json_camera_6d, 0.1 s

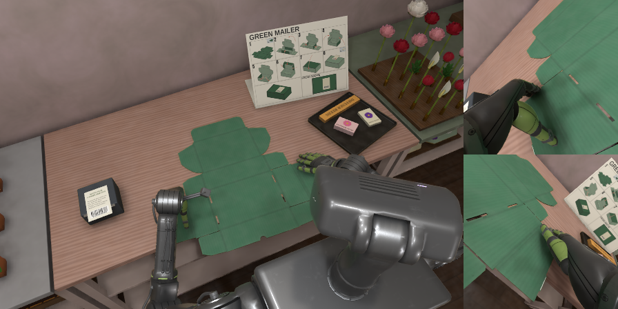R 308 92 1160, 7 59 80, -52 -67 53, 29, tips 56 104 74, 27 142 99, 5 154 101, -18 145 98, -39 121 88. L -162 189 1077, 10 69 71, 27 67 -69, 96, tips 15 12 123, 21 -105 124, 4 -107 125, -13 -107 122, -28 -104 102. Base. Camera 1806, -6 -60 -80
{"right": {"position": [0.308, 0.092, 1.160], "rotation": [-0.850, 0.456, -0.263, -0.522, -0.666, 0.532], "gripper": 0.029, "thumb": [0.056, 0.104, 0.074], "index": [0.027, 0.142, 0.099], "middle": [0.005, 0.154, 0.101], "ring": [-0.018, 0.145, 0.098], "little": [-0.039, 0.121, 0.088]}, "left": {"position": [-0.162, 0.189, 1.077], "rotation": [0.959, -0.258, 0.118, 0.266, 0.673, -0.690], "gripper": 0.096, "thumb": [0.015, 0.012, 0.123], "index": [0.021, -0.105, 0.124], "middle": [0.004, -0.107, 0.125], "ring": [-0.013, -0.107, 0.122], "little": [-0.028, -0.104, 0.102]}, "base": [0.000, 0.000, 0.000]}

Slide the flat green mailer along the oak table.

{"right": {"position": [0.316, 0.099, 1.157], "rotation": [-0.849, 0.457, -0.267, -0.523, -0.653, 0.548], "gripper": 0.028, "thumb": [0.056, 0.104, 0.074], "index": [0.027, 0.144, 0.094], "middle": [0.004, 0.149, 0.107], "ring": [-0.018, 0.144, 0.097], "little": [-0.040, 0.122, 0.085]}, "left": {"position": [-0.153, 0.199, 1.073], "rotation": [0.959, -0.258, 0.121, 0.265, 0.653, -0.710], "gripper": 0.096, "thumb": [0.015, 0.012, 0.123], "index": [0.021, -0.106, 0.124], "middle": [0.006, -0.101, 0.126], "ring": [-0.013, -0.107, 0.122], "little": [-0.028, -0.104, 0.102]}, "base": [0.000, 0.000, 0.000]}
